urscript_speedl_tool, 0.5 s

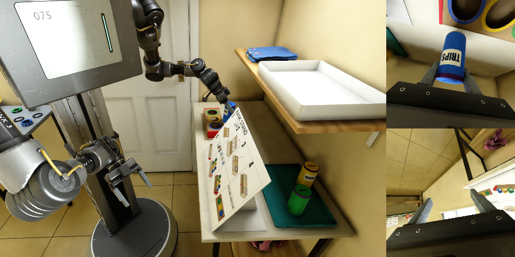R -207 605 455, 60 64 -49, 64 0 77, 91. L 197 534 955, 60 80 -3, 0 4 100, 55. Base. Camera 700, -1 57 82, 100 1 0

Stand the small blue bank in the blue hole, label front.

speedl(in_tool([0.000, 0.000, 0.000, 0.00, 0.00, 0.00]), a=5) # right
rq_move(44) # right
speedl(in_tool([0.123, -0.015, -0.041, 0.23, -0.12, 0.41]), a=5) # left
rq_move(133) # left
set_base([0.000, 0.000, 0.000])
